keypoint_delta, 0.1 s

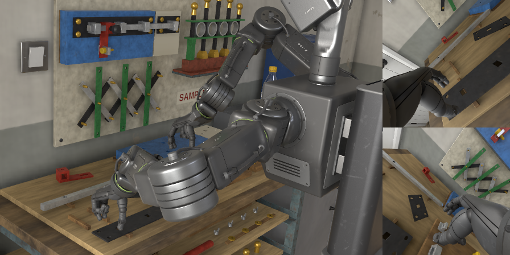R 13 477 1317, -1 100 1, -76 -1 65, 51, tips 13 8 105, 20 71 105, 5 71 105, -9 34 56, -18 33 50. L -141 578 1058, -1 100 1, 76 1 -65, 51, tips 13 -8 105, 20 -71 105, 5 -71 105, -8 -33 55, -18 -33 50. Base. Camera 636, 3 30 95, 100 -9 0

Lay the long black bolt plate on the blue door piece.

R508552448502499495495499501t500500500i500500500m500501500r500500500l500500500 L500501500504500497497500502t500500500i500500500m500499500r500500501l499500500 B500500500
